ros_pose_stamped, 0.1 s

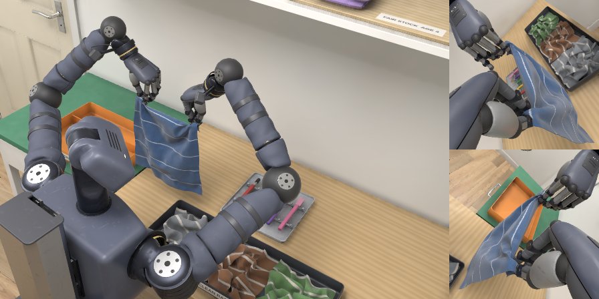R 453 35 358, 8 0 -100, -7 100 0, 0, tips 15 40 124, 22 51 126, 6 44 124, -12 47 122, -28 88 110. L 441 221 358, 9 1 -100, -7 100 1, 0, tips 16 -38 125, 22 -51 126, 5 -50 127, -12 -47 122, -28 -49 109. Camera -437 -707 1183, 64 45 -62, 61 -79 5
right_pose: {position: {x: 0.4533, y: 0.0350, z: 0.3576}, orientation: {x: -0.035, y: 0.999, z: 0.001, w: 0.042}}
right_gripper: {position: 0.0000}
right_thumb: {thumb_x: 0.0151, thumb_y: 0.0398, thumb_z: 0.1245}
right_index: {index_x: 0.0224, index_y: 0.0509, index_z: 0.1259}
right_middle: {middle_x: 0.0059, middle_y: 0.0444, middle_z: 0.1241}
right_ring: {ring_x: -0.0122, ring_y: 0.0466, ring_z: 0.1220}
right_little: {little_x: -0.0277, little_y: 0.0882, little_z: 0.1096}
left_pose: {position: {x: 0.4411, y: 0.2208, z: 0.3580}, orientation: {x: -0.035, y: 0.998, z: 0.005, w: 0.043}}
left_gripper: {position: 0.0000}
left_thumb: {thumb_x: 0.0157, thumb_y: -0.0383, thumb_z: 0.1253}
left_index: {index_x: 0.0216, index_y: -0.0511, index_z: 0.1259}
left_middle: {middle_x: 0.0048, middle_y: -0.0505, middle_z: 0.1267}
left_ring: {ring_x: -0.0123, ring_y: -0.0474, ring_z: 0.1219}
left_little: {little_x: -0.0275, little_y: -0.0487, little_z: 0.1092}

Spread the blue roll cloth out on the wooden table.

right_pose: {position: {x: 0.4550, y: 0.0352, z: 0.3305}, orientation: {x: -0.035, y: 0.998, z: 0.001, w: 0.059}}
right_gripper: {position: 0.0003}
right_thumb: {thumb_x: 0.0194, thumb_y: 0.0723, thumb_z: 0.1080}
right_index: {index_x: 0.0185, index_y: 0.0295, index_z: 0.1158}
right_middle: {middle_x: 0.0052, middle_y: 0.0383, middle_z: 0.1204}
right_ring: {ring_x: -0.0123, ring_y: 0.0467, ring_z: 0.1220}
right_little: {little_x: -0.0277, little_y: 0.0891, little_z: 0.1096}
left_pose: {position: {x: 0.4427, y: 0.2210, z: 0.3309}, orientation: {x: -0.035, y: 0.998, z: 0.005, w: 0.056}}
left_thumb: {thumb_x: 0.0198, thumb_y: -0.0743, thumb_z: 0.1070}
left_index: {index_x: 0.0184, index_y: -0.0297, index_z: 0.1153}
left_middle: {middle_x: 0.0049, middle_y: -0.0384, middle_z: 0.1198}
left_little: {little_x: -0.0275, little_y: -0.0495, little_z: 0.1092}
